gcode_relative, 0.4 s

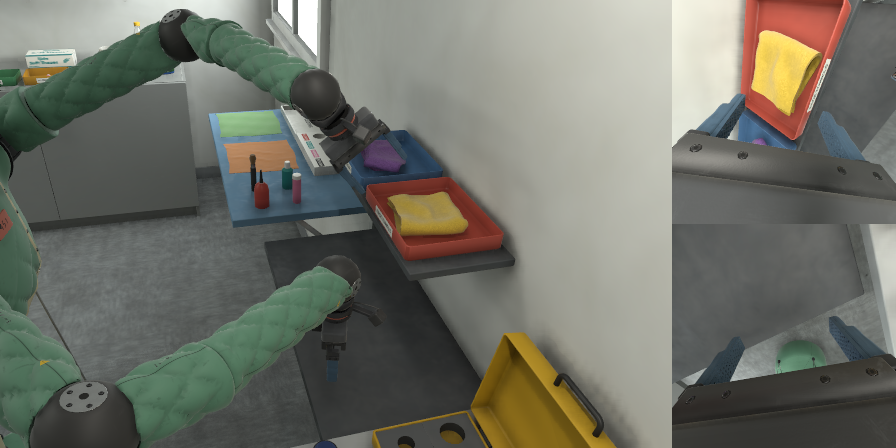R 790 -361 925, 3 10 -99, -30 -95 -10, 110. L 904 -242 1274, 64 0 -77, -77 0 -64, 95. Base. Camera 542 -1168 1767, 24 81 -53, 96 -27 4

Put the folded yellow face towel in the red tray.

T2 G91 G1 X-28.3 Y-0.4 Z32.4 A0.1 B0.4 C-0.1 S109.5
